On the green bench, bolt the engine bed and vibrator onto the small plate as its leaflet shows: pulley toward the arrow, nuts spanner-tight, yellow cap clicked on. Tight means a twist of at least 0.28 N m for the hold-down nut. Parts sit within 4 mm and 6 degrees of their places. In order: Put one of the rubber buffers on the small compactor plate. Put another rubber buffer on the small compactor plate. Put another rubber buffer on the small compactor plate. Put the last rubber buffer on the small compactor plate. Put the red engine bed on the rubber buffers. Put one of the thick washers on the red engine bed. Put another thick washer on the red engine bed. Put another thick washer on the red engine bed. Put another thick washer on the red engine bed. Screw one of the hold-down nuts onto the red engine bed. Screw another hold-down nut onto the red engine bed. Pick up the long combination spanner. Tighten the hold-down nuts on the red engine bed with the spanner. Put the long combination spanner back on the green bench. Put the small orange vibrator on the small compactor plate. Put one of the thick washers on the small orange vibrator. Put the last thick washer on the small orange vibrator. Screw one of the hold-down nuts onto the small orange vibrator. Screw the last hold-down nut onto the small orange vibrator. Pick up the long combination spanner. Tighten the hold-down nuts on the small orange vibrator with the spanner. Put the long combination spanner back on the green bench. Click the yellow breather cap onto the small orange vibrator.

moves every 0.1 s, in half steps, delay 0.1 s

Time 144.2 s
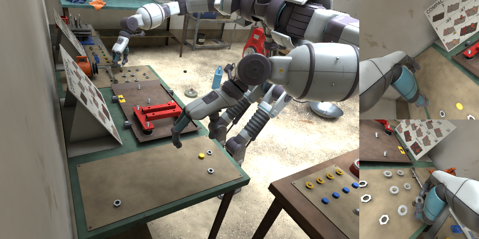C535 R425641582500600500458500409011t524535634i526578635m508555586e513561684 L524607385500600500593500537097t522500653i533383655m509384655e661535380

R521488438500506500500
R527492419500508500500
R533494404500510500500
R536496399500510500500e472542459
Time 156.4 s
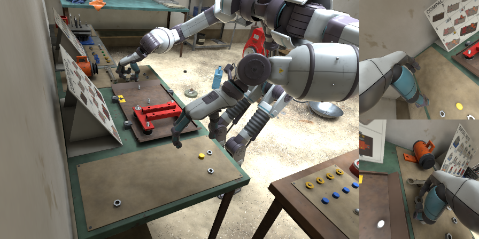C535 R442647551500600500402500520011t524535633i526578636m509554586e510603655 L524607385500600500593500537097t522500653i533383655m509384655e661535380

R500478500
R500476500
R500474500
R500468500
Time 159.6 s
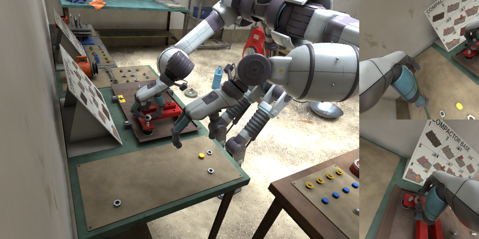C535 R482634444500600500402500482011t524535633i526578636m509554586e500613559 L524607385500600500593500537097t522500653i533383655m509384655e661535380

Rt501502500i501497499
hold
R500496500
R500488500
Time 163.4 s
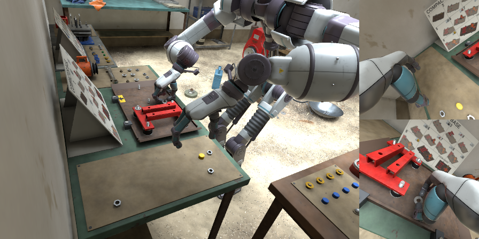C535 R496648502500600500411500455011t525535634i527577636m509554586e505617627 L524607385500600500593500537097t522500653i533383655m509384655e661535380

R500508500
R500508500
R500508500
R500500500
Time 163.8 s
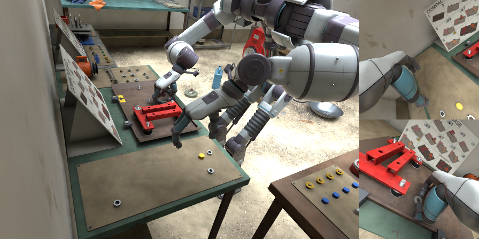C535 R496649502500600500411500455011t525535634i527577636m509554586e506617627 L524607385500600500593500537097t522500653i533383655m509384655e661535380

hold
hold
hold
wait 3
R500494500
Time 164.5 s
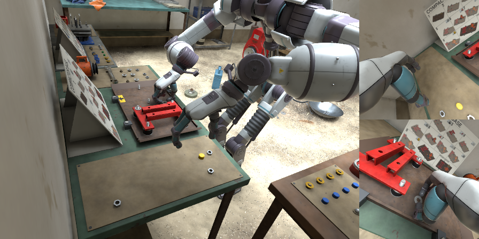C535 R496649502500600500411500455011t525535634i527577636m509554586e506617627 L524607385500600500593500537097t522500653i533383655m509384655e661535380

R500488500
R500484500
R500482500
R500480500
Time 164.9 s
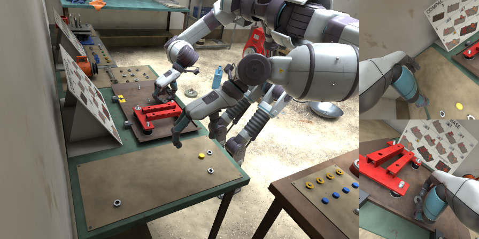C535 R496646502500600500411500455011t525535634i527577636m509554586e505617627 L524607385500600500593500537097t522500653i533383655m509384655e661535380

R500478500
R500474500
R500470500
R500464500
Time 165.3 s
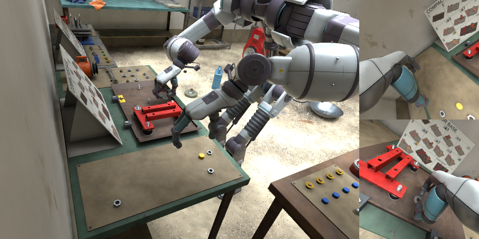C535 R496641502499600500411500455011t525535634i527577636m509554586e504616626 L524607385500600500593500537097t522500653i533383655m509384655e661535380

R498456495e480488479
R493446471500504500500e472490448
R487444446500508500500
R480462418501510498500
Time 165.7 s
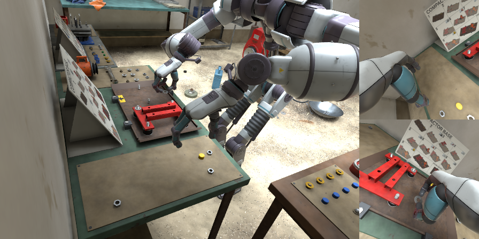C535 R495631498499600500410499456011t525535634i527577636m509554586e500614620 L524607385500600500593500537097t522500653i533383655m509384655e661535380

R476484399503514499500
R475496394502516501500e491504378
R475498394499514502500e493498386
R475498394499514502500e498496389
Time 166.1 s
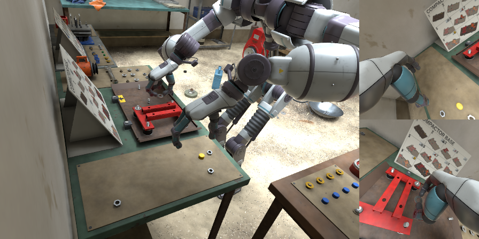C535 R490627477500600501406501466011t525535634i527577636m509554586e497616595 L524607385500600500593500537097t522500653i533383655m509384655e661535380

R477502395499514502500e505494390
R476502397499514502500e507488398
R476506404499514502500e510488409
R480514422498512503500e512492429
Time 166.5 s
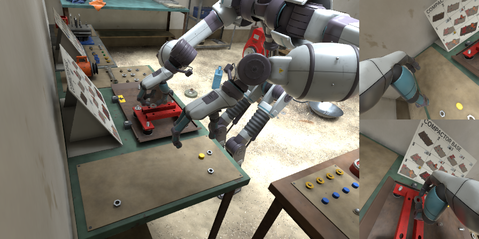C535 R485627455501600501403501476011t525535634i527577636m509554586e497614571 L524607385500600500593500537097t522500653i533383655m509384655e661535380

R485522441498510503500e514496451
R491526467
R497524489
R499520502
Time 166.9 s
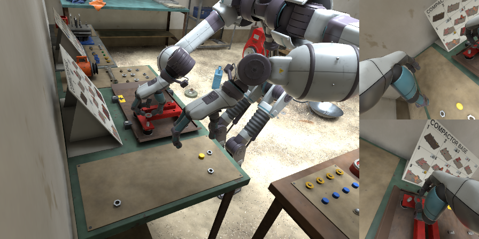C535 R482632444500600501402500482011t525535634i527577636m509554586e499612559 L524607385500600500593500537097t522500653i533383655m509384655e661535380

hold
hold
hold
R499500497497500498500
R498500495490500494500
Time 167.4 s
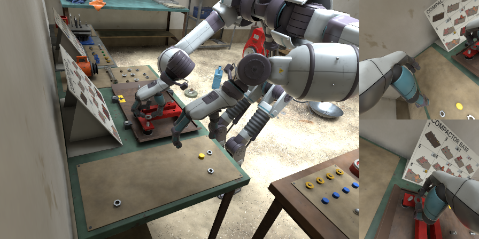C535 R482633444500600501402500481011t525535634i527577636m509554586e500614560 L524607385500600500593500537097t522500653i533383655m509384655e661535380

R499500493486500492500
R502498492486500492500
R502498492490500494500
R501502489
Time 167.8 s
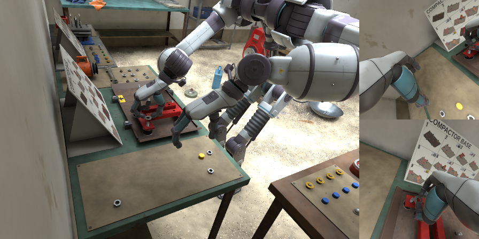C535 R482633442505600492402503481011t525535634i527577636m509554586e502616562 L524607385500600500593500537097t522500653i533383655m509384655e661535380

R501502489497500501500
R502502488
R501502489
R500502491
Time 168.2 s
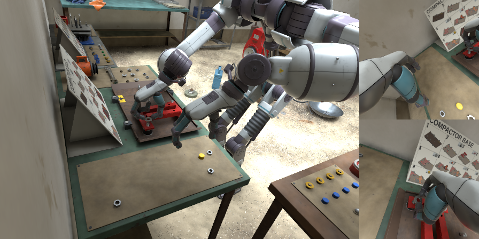C535 R483634440505599489402503481011t525535634i527577636m509554586e503617561 L524607385500600500593500537097t522500653i533383655m509384655e661535380

R501504494
R502506497
R501506498
R500506500
